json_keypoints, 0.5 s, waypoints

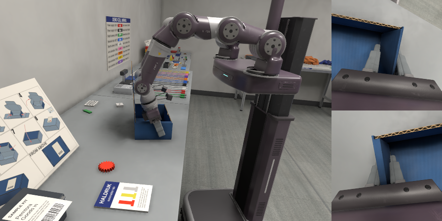R 432 -108 21, -34 -11 -93, -5 99 -10, 18. L 429 122 36, -39 -2 -92, -2 100 -1, 31. Base. Camera 545 1007 478, -14 -92 -36, -99 12 6
{"right": {"points": [473.3, -94.9, 133.2, 432.8, -126.9, 23.2, 431.1, -89.4, 19.4]}, "left": {"points": [474.9, 124.0, 146.4, 428.0, 146.8, 35.4, 429.0, 96.2, 36.1]}, "base": [0.0, 0.0, 0.000]}

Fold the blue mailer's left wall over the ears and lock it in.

{"right": {"points": [475.0, -92.2, 120.6, 427.5, -126.1, 14.4, 425.5, -92.8, 10.0]}, "left": {"points": [473.3, 122.2, 139.3, 425.2, 147.5, 30.5, 425.1, 107.3, 28.6]}, "base": [0.1, 0.0, 0.000]}
